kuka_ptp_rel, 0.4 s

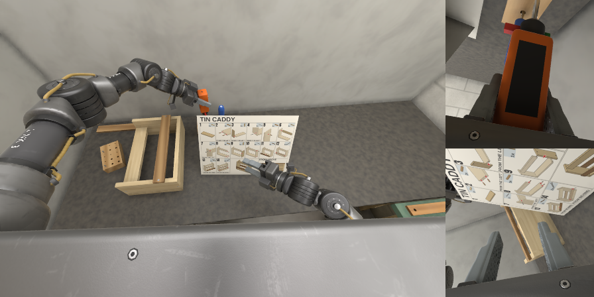R joints -11 33 -23 128 -26 -23 -60, 391 -106 194, 60 72 -34, -22 -26 -94, 44. L joints 77 17 -92 51 -39 27 55, 707 54 236, 17 -74 -65, 97 23 -1, 42. Torso joints 863. Base. Camera 119 -2 764, 53 -2 -85, -3 -100 0

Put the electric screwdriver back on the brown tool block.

L: PTP_REL {A1 -1.60, A2 -1.35, A3 -0.75, A4 -3.21, A5 1.17, A6 1.19, A7 -1.55}
L: GRIP(31.8)
